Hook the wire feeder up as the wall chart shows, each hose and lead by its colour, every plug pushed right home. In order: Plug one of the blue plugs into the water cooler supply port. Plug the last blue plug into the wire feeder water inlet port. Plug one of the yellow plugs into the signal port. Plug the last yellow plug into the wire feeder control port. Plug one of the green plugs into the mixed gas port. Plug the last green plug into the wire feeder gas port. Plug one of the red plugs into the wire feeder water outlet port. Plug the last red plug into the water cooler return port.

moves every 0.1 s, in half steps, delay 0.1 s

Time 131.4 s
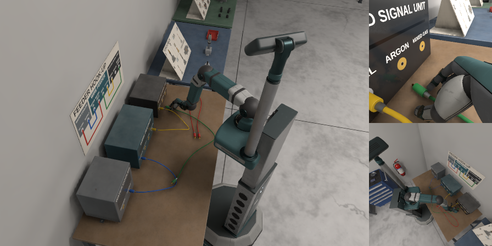C549 R487896629432574503507502600021t515522624i515572625m507543574e538775579

hold
R500500500500500500500
hold
hold
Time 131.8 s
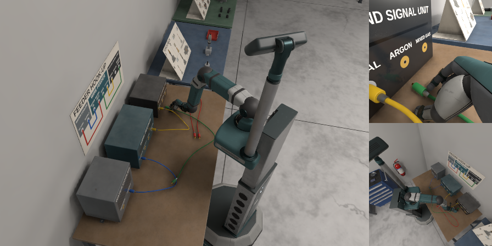C549 R487896628432573504506500600021t515522624i515572625m507543574e538775579

hold
hold
R503496504
R504496509499502502500
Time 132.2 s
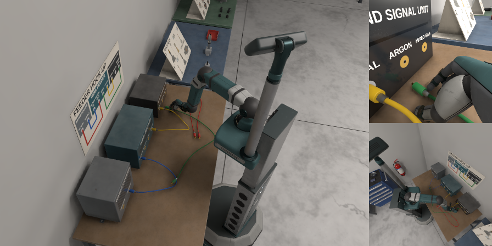C549 R487896628432573504506500600021t515522624i515572625m507543574e538775579

R495498513501504507500
R485502515502506513500
R479508514501506514500
R480510512500506516500
